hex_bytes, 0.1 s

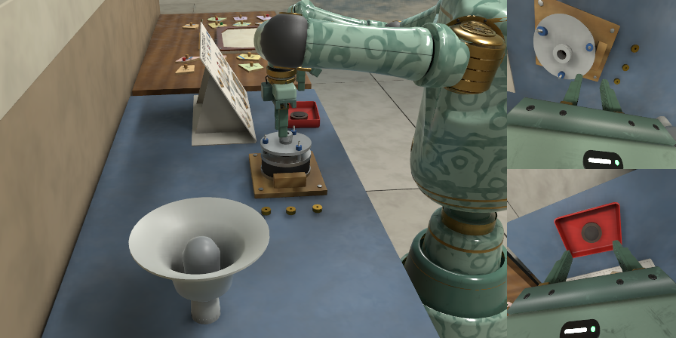R 139 562 1613, 0 100 0, -1 0 -100, 75. L 58 521 1168, 0 100 2, 15 2 -99, 34. Base. Camera 688, -1 47 88, 100 1 0

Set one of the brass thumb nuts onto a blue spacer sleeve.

80080080080080080051176792484380580A7CFB16800800800
